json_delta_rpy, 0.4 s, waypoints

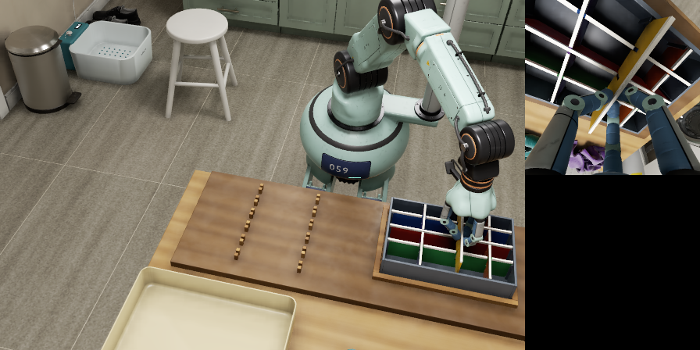R 473 292 105, 0 5 -100, -1 100 5, 6, tips 0 -7 147, 10 7 148, -11 7 147. Base. Camera 1412 103 1085, -70 -18 -69, -26 97 1

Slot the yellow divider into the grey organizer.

{"arm": {"position": {"x": 0.1, "y": 0.1, "z": -11.2}, "grip": 0.00, "thumb": {"thumb_x": 0.0, "thumb_y": 13.9, "thumb_z": -8.1}, "index": {"index_x": -6.4, "index_y": -11.1, "index_z": -5.5}, "middle": {"middle_x": 5.9, "middle_y": -10.1, "middle_z": -4.7}}, "base": {"forward": 0.1, "left": -0.1, "turn_left": 0.0}}
